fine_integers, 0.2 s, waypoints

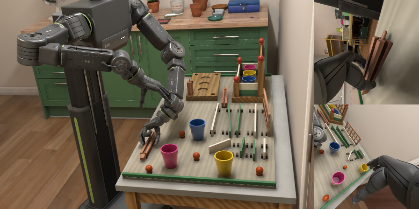R 481 -280 319, 0 0 -100, 77 64 0, 81, tips 13 -10 103, 18 89 104, 3 90 105, -11 90 102, -24 88 86. L 331 -129 33, 16 -59 -79, 96 27 -1, 42, tips 12 -12 104, 19 -66 105, 5 -67 106, -8 -34 55, -18 -33 50. Base. Camera 1195 -1332 910, -50 75 -43, 85 51 -10
48147,-28037,31913,-13277,-28450,-67,8060,1254,-1036,10329,1775,8900,10427,331,8963,10528,-1054,8992,10217,-2366,8785,8575,33067,-12917,3254,15444,20476,-5419,4206,1219,-1205,10436,1947,-6645,10546,511,-6696,10554,-825,-3402,5537,-1769,-3291,4992,0,0,0

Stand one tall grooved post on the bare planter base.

48156,-28037,31907,-13279,-28449,-49,8060,1252,-1034,10329,1776,8898,10428,330,8961,10529,-1056,8989,10218,-2367,8783,8577,33065,-12928,3269,15446,20472,-5413,2082,1419,-2505,10436,1847,-5945,10647,311,-5796,10654,-831,-3401,5548,-1744,-3294,4996,-2,-3,-2
